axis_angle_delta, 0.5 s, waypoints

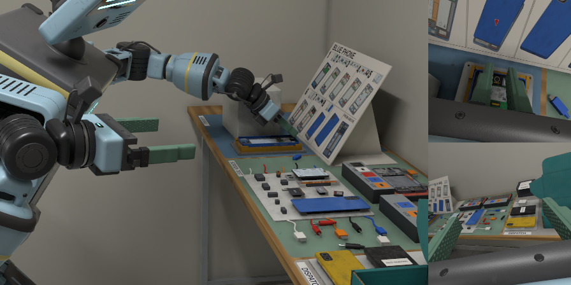R 373 -396 297, 85 53 -7, 52 -85 -8, 110. L 632 566 48, 73 17 -66, 22 -98 -1, 18. Base. Camera 471 -1390 585, -3 96 -28, 100 3 1

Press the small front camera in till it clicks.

right position: 0.0 0.0 0.0
left position: 0.0 0.0 -0.4; rotation: -0.82 -0.57 0.00 0.5; gripper: 0.0
base: 0.0 0.0 0.0
